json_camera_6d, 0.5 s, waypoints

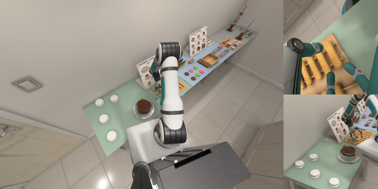R 217 -19 953, 43 80 42, -44 -22 87, 56, tips 0 -36 147, 113 -37 129, 21 29 147, -21 29 147, -113 -36 129. Base. Camera 888, 0 -54 -84
{"arm": {"position": [0.217, -0.019, 0.953], "rotation": [-0.790, 0.558, -0.256, -0.437, -0.218, 0.872], "gripper": 0.056, "thumb": [0.000, -0.036, 0.147], "index": [0.113, -0.037, 0.129], "middle": [0.021, 0.029, 0.147], "ring": [-0.021, 0.029, 0.147], "little": [-0.113, -0.036, 0.129]}, "base": [0.000, 0.000, 0.000]}

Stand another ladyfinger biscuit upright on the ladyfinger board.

{"arm": {"position": [0.235, -0.009, 0.980], "rotation": [-0.792, 0.514, -0.329, -0.470, -0.169, 0.866], "gripper": 0.056, "thumb": [0.000, -0.036, 0.147], "index": [0.113, -0.037, 0.129], "middle": [0.021, 0.029, 0.147], "ring": [-0.022, 0.029, 0.147], "little": [-0.112, -0.037, 0.129]}, "base": [0.000, 0.000, 0.000]}
